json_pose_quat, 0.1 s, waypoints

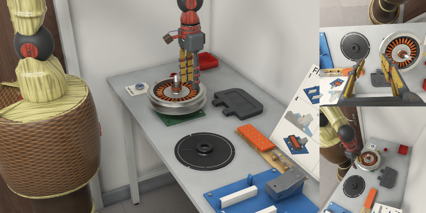R 533 -111 220, 0 -1 -100, -19 98 -1, 56. Base. Camera 192 -1284 874, 16 83 -53, 97 -22 -5
{"arm": {"position": [0.533, -0.111, 0.220], "rotation": [0.001, 0.096, -0.995, 0.003], "gripper": 0.056}, "base": [0.000, 0.000, 0.000]}

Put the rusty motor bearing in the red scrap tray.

{"arm": {"position": [0.528, -0.056, 0.219], "rotation": [0.000, 0.101, -0.995, -0.001]}}
